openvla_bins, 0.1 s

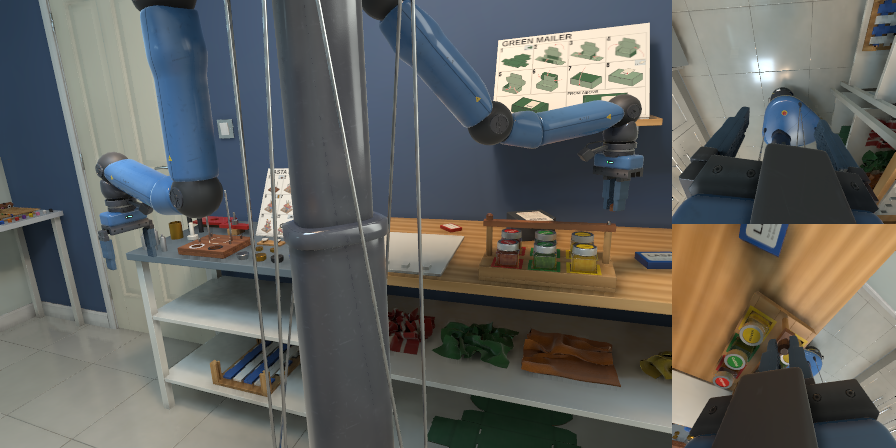R 679 -47 1130, 7 96 26, 35 22 -91, 17. L -504 84 1144, 7 96 26, 62 -25 74, 94. Base. Camera 1284, -7 -96 -26

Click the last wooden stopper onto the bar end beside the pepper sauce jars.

127 130 128 128 128 128 30 128 128 128 128 128 128 255 128 128 128
